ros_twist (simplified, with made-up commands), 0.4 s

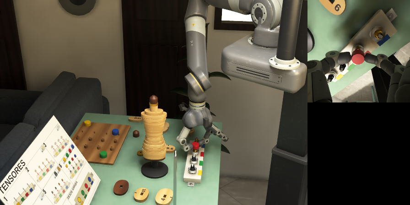R 266 119 54, 0 0 -100, -34 -94 0, 27, tips 0 -28 158, 30 122 159, 0 22 160, -30 124 158. Base. Camera -520 1336 981, 56 -69 -45, -78 -63 -1

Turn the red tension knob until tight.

twist: {linear: {x: 0.000, y: 0.000, z: 0.000}, angular: {x: 0.00, y: 0.00, z: 0.00}}
gripper: {position: 0.008}
thumb: {thumb_x: 0.000, thumb_y: 0.041, thumb_z: -0.019}
index: {index_x: 0.000, index_y: -0.033, index_z: 0.027}
middle: {middle_x: 0.000, middle_y: -0.060, middle_z: -0.036}
ring: {ring_x: 0.000, ring_y: -0.027, ring_z: 0.021}
cmd_vel: {linear: {x: 0.000, y: 0.000}, angular: {z: 0.000}}
